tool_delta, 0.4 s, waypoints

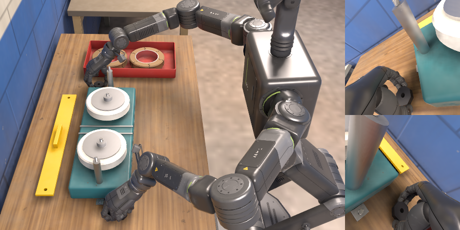R -276 1035 1299, 0 100 0, -93 0 -37, 37, tips 15 18 125, 24 70 126, 6 71 126, -10 40 66, -21 39 60. L -124 1035 676, 0 100 0, 93 0 38, 38, tips 15 -18 125, 24 -70 126, 6 -72 125, -10 -40 66, -21 -39 59. Base. Camera 1851, 2 68 73, 100 -4 0

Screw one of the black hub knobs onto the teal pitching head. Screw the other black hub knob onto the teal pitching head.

R500500500500500500482t502522495i499492498m500490496r500500497l501500497 L500500500500500500482t502475494i498510497m500511496r500500496l501500496 B500500500
